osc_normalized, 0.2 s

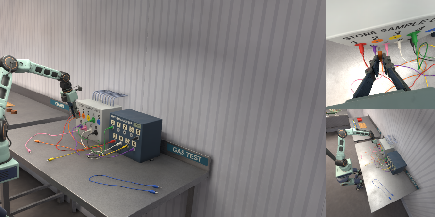R 617 208 167, 35 3 -93, 7 -100 0, 12. Base. Camera -485 -1447 741, 75 62 -24, 65 -76 8

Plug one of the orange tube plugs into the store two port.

[0.038, 0.006, 0.006, 0.000, 0.000, 0.000, 1.00, 0.000, 0.000, 0.000]
